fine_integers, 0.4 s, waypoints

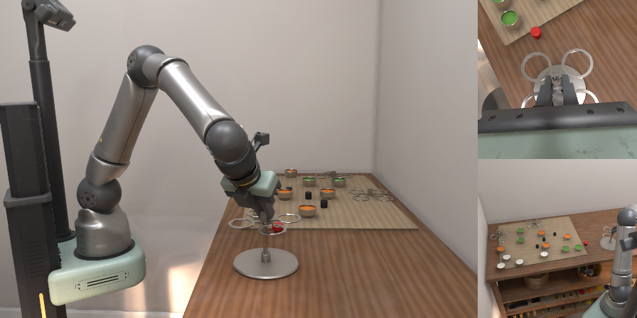R 338 -390 126, 53 32 -79, 51 -86 0, 15. Base. Camera -74 -1094 406, 44 88 -19, 89 -45 -3
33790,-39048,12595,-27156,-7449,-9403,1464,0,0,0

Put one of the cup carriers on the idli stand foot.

33759,-39133,6212,-27205,-7456,-9341,792,-8,-12,-2
